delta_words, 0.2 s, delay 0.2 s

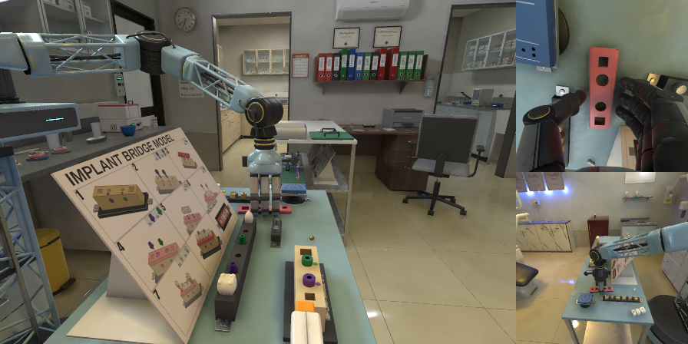R 17 340 776, 0 100 -2, 1 -2 -100, 55, tips 0 -40 175, 30 38 178, 0 38 178, -30 38 178. Camera 1224, 0 29 96, 100 1 0

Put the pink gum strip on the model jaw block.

R down 2 tipaway 0 close 4t500503500i500496500m500497500r500496500
